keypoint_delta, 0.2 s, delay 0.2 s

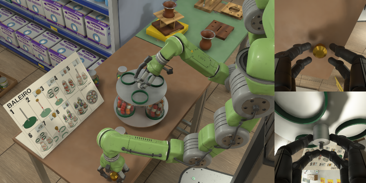R 11 972 975, -60 80 0, 1 0 -100, 31, tips 19 -21 147, 18 26 147, -18 7 142, -18 -7 143. L -94 1155 603, 0 100 0, 93 0 -36, 37, tips 18 26 146, 18 -27 146, -18 -27 146, -18 27 147. Base. Camera 1197, 0 73 68, 100 0 0

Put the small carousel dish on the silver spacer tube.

R503503500494497522494497477t500486499i500514499m500523503r500476503 L500510500482501506515500493t500489499i500513499m500514498r500485498 B500500500
